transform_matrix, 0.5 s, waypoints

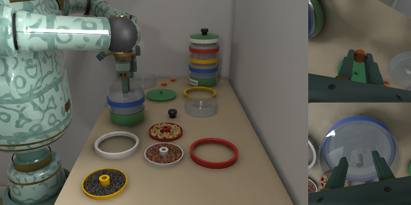R 323 159 930, 1 -1 -100, 0 100 -1, 48. L 328 340 942, 0 0 -100, -13 99 0, 22. Base. Camera 432 -853 1324, -1 92 -40, 100 -1 -4
right matrix: -1.000 -0.001 0.010 0.323 -0.001 1.000 -0.006 0.159 -0.010 -0.006 -1.000 0.930; gripper: 0.048
left matrix: -0.992 -0.125 0.001 0.328 -0.125 0.992 0.002 0.340 -0.001 0.002 -1.000 0.942; gripper: 0.022
base: 0.000 0.000 0.000

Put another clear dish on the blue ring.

right matrix: -1.000 0.029 0.010 0.322 0.029 1.000 -0.008 0.159 -0.010 -0.008 -1.000 0.956
left matrix: -0.992 -0.125 0.001 0.328 -0.125 0.992 0.002 0.339 -0.002 0.002 -1.000 0.942; gripper: 0.000
